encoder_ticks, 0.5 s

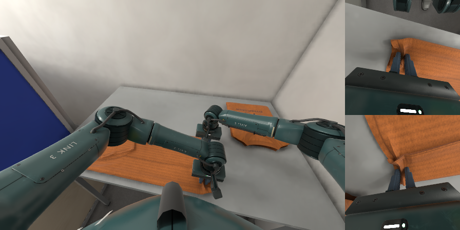R joints 68 32 -91 80 -107 74 63, 502 -169 17, 1 0 -100, 21 98 0, 14. L joints 75 -11 -111 82 -103 70 87, 320 -130 16, 1 -1 -100, 20 98 -1, 13. Torso joints 417. Base. Head 0 42. Camera 111 0 571, 74 0 -67, 0 -100 0
2826,2418,1007,2964,835,2888,2760,14,2906,1926,783,2986,877,2844,3035,13,417,0,0,2048,2047,2527

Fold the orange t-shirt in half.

2825,2405,1005,2951,835,2890,2760,5,2905,1930,777,2988,876,2846,3033,6,416,0,0,2048,2047,2527
